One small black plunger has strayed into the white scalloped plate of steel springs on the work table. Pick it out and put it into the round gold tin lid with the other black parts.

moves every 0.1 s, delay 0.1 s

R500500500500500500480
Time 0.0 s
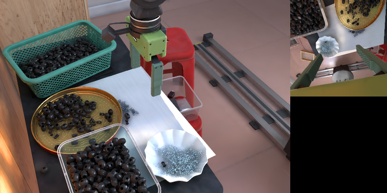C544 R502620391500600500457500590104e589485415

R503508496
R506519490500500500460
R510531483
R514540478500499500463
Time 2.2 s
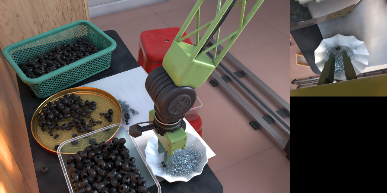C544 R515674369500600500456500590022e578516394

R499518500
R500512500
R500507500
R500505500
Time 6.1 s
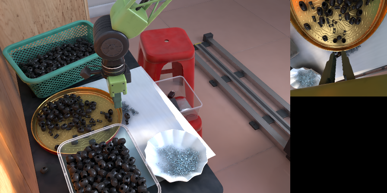C544 R478668415501600500476500597017e564528429

R471530525501503500500
R483531514
R494525505500501501500
R499515500
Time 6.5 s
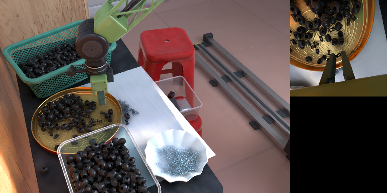C544 R466678426501600500481500598017e558545436

R499510500
hold
hold
hold
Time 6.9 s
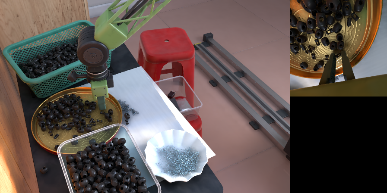C544 R466683426500600500481500598017e557549436

R500500500500500500507
hold
hold
hold
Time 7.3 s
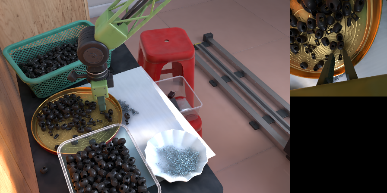C544 R466683426500600500481500598024e557549436

hold
R501492500
R501481500500500500536
R502468501
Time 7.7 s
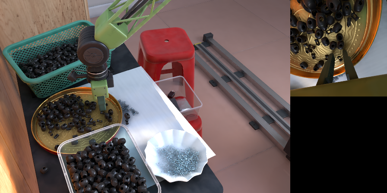C544 R466682426500600500481500598024e557548436

R505460502
R510455504
R512455506
R512462507
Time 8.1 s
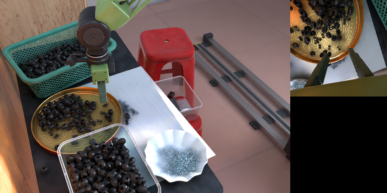C544 R468666427500600500481500598060e561533437

R511471505
R507483503
hold
hold
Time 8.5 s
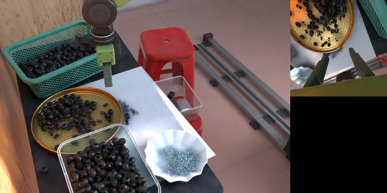C544 R473653429500600500481500598060e565521438

hold
R500504497500507500488
R499510496500515500476
R499513495500519500500
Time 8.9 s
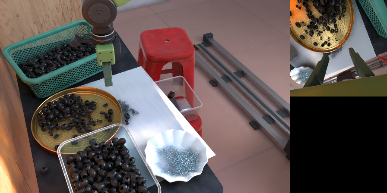C544 R473653429500600500485500599057e565521438

R500512496500520500479
R500512495500519500500
R500512496500519500483
R500512496500519500500
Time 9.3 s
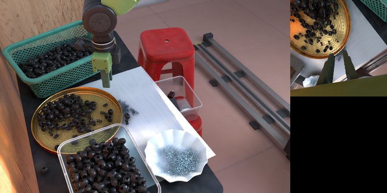C544 R473659427500600500514500599024e564525437

R500511497500519500500
R500512497500519500500
R500512497500519500500
R499513497500519500500
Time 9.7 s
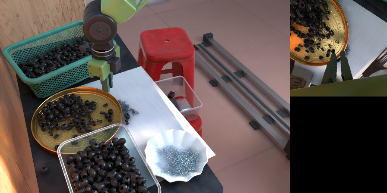C544 R473664426500600500541500591012e563529435

R499513497500518500500
R499512497500518500500
R500511498500519500500
R500513498500519500500
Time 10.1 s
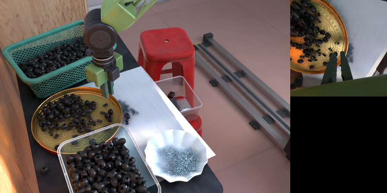C544 R472669424500600500565500576012e561533434

R500513499500518501500
R500513499500514500500
R500511500500510500500
R500509500
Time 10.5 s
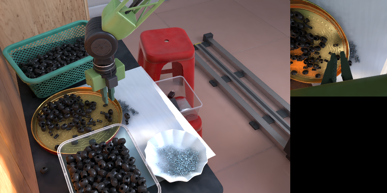C544 R472675424500600500582500557012e560537434

R501505500
R500503500
hold
R500500500
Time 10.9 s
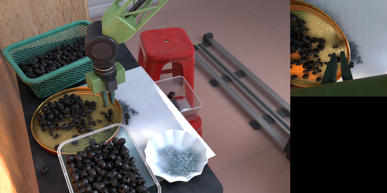C544 R472677424500600500584500554012e560539434

hold
R500501500
R500510500
R500518500
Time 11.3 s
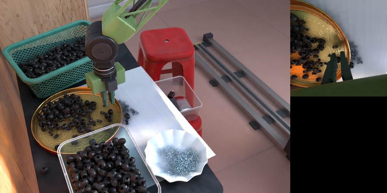C544 R472677424500600500584500554012e560539434

R500518500
R499510500
R500505500
R500504500
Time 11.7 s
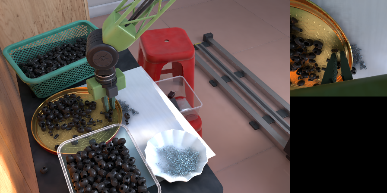C544 R472684424500600500584500554012e558544434

hold
R500502500500500500494
hold
hold
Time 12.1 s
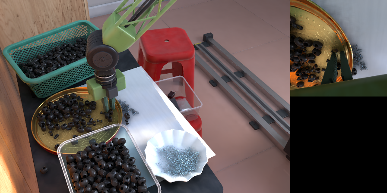C544 R472684424500600500584500554010e558544434

R500501500
hold
hold
hold
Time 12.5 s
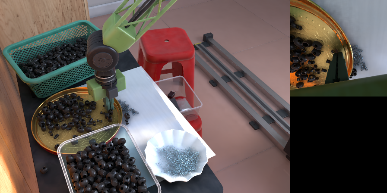C544 R472685424500600500584500554001e558545434

hold
hold
hold
hold
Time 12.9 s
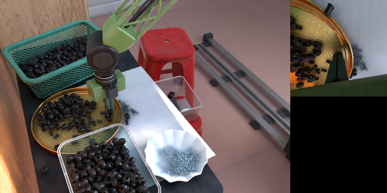C544 R472685424500600500584500554001e558545434

hold
hold
hold
hold
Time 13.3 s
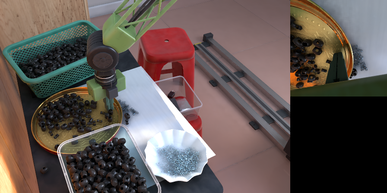C544 R472685424500600500584500554000e558545434

hold
hold
hold
R500491500
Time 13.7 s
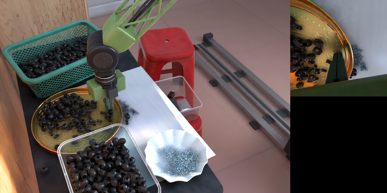C544 R472685424500600500584500554000e558545434

R500480500500500500518
R500467503
R500462507500499500500
R499461515500497500500
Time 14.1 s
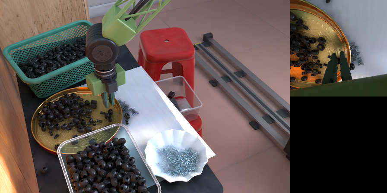C544 R472677424500600500584500554016e560539434

R498467520500497500500
R499478518500498499500
R499486512500498499500
R500493506
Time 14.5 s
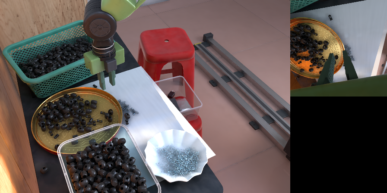C544 R472663431500600500582500557024e562528439

R500496504
hold
hold
hold
